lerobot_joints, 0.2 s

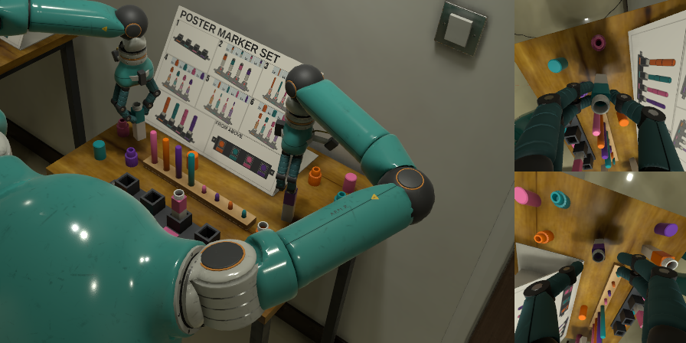R joints 112 62 -69 100 96 -94 -126, 529 -148 129, 1 0 -100, -99 -17 -1, 49, tips 0 -34 146, 12 32 146, -12 32 146. L joints 128 75 -100 96 -74 77 19, 552 258 111, 1 0 -100, 90 -44 1, 19, tips 0 19 145, 12 -17 146, -12 -17 146. Torso joints 357. Base. Camera -436 -502 1069, 67 30 -67, 47 -88 7
{"right_j1.pos": 112.3, "right_j2.pos": 61.8, "right_j3.pos": -68.6, "right_j4.pos": 99.6, "right_j5.pos": 95.6, "right_j6.pos": -94.1, "right_j7.pos": -126.1, "right_grip.pos": 39, "right_thumb_x.pos": 0.0, "right_thumb_y.pos": -33.5, "right_thumb_z.pos": 145.6, "right_index_x.pos": 11.5, "right_index_y.pos": 32.2, "right_index_z.pos": 146.4, "right_middle_x.pos": -11.5, "right_middle_y.pos": 32.5, "right_middle_z.pos": 146.5, "left_j1.pos": 128.2, "left_j2.pos": 75.1, "left_j3.pos": -99.6, "left_j4.pos": 96.1, "left_j5.pos": -74.0, "left_j6.pos": 77.4, "left_j7.pos": 18.8, "left_grip.pos": 15, "left_thumb_x.pos": 0.0, "left_thumb_y.pos": 19.0, "left_thumb_z.pos": 145.0, "left_index_x.pos": 11.5, "left_index_y.pos": -16.8, "left_index_z.pos": 146.3, "left_middle_x.pos": -11.5, "left_middle_y.pos": -17.0, "left_middle_z.pos": 146.2, "t1.pos": 357.1, "forward.pos": 0.0, "left.pos": 0.0, "turn_left.pos": 0.0}

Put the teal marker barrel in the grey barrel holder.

{"right_j1.pos": 112.3, "right_j2.pos": 61.8, "right_j3.pos": -68.6, "right_j4.pos": 99.6, "right_j5.pos": 95.6, "right_j6.pos": -94.1, "right_j7.pos": -126.1, "right_grip.pos": 39, "right_thumb_x.pos": 0.0, "right_thumb_y.pos": -33.6, "right_thumb_z.pos": 145.6, "right_index_x.pos": 11.5, "right_index_y.pos": 32.2, "right_index_z.pos": 146.3, "right_middle_x.pos": -11.5, "right_middle_y.pos": 33.4, "right_middle_z.pos": 146.4, "left_j1.pos": 132.6, "left_j2.pos": 77.9, "left_j3.pos": -98.1, "left_j4.pos": 105.6, "left_j5.pos": -72.8, "left_j6.pos": 80.2, "left_j7.pos": 31.0, "left_grip.pos": 3, "left_thumb_x.pos": 0.0, "left_thumb_y.pos": 7.1, "left_thumb_z.pos": 140.8, "left_index_x.pos": 11.5, "left_index_y.pos": -7.6, "left_index_z.pos": 142.8, "left_middle_x.pos": -11.5, "left_middle_y.pos": -7.7, "left_middle_z.pos": 142.9, "t1.pos": 357.0, "forward.pos": -0.2, "left.pos": -0.1, "turn_left.pos": 0.0}
